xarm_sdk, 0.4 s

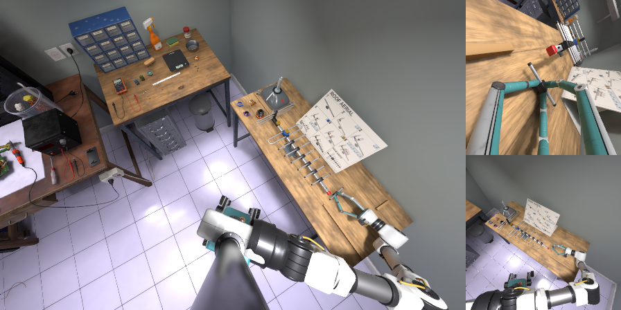R 421 -511 27, 50 76 -40, 83 -31 46, 15, tips 0 -17 198, 7 5 198, -15 9 199. Base. Camera 67 7 1035, 34 14 -93, 36 -93 -1
arm.set_servo_cartesian([421.4, -510.7, 27.4, 131.6, -52.5, 111.5])
arm.set_gripper_position(75)
arm.move_thumb(0.0, -16.6, 198.1)
arm.move_index(6.7, 4.7, 197.8)
arm.move_middle(-15.4, 8.7, 199.0)
base.move(0.0, 0.0, 0.0)

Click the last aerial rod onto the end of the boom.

arm.set_servo_cartesian([421.9, -522.9, 27.7, 131.6, -52.4, 111.5])
arm.set_gripper_position(83)
arm.move_thumb(0.0, 5.6, 189.9)
arm.move_index(-17.2, -10.2, 185.7)
arm.move_middle(14.0, -12.3, 184.0)
base.move(0.1, 0.0, 0.0)
